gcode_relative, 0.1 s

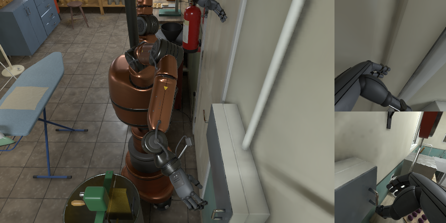R 267 -794 1420, 66 4 -75, 11 -99 5, 42, tips 13 12 104, 18 66 105, 3 67 105, -10 68 102. L 373 -72 1671, 18 -85 -49, -93 -30 19, 81, tips 13 10 103, 18 -89 104, 3 -89 105, -11 -90 102. Camera 170 -1133 2089, -1 72 -69, 100 1 0

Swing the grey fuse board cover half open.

T1 G91 G1 X-0.1 Y-9.8 Z-8.1 A1.3 B0.1 C-0.2 S42.0
